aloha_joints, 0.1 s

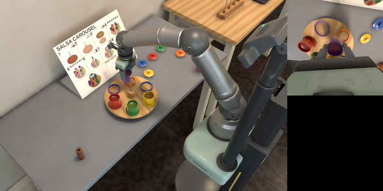R joints -34 28 -25 97 14 58 -8, 545 134 137, 0 0 -100, 21 -98 0, 52. Torso joints 468. Base. Camera -180 816 1203, 42 -47 -78, -74 -67 0
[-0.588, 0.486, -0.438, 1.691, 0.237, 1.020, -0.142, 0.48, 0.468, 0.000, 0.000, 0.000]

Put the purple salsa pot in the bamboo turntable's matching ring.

[-0.593, 0.575, -0.389, 1.571, 0.243, 1.046, -0.169, 0.37, 0.468, 0.000, 0.000, 0.000]
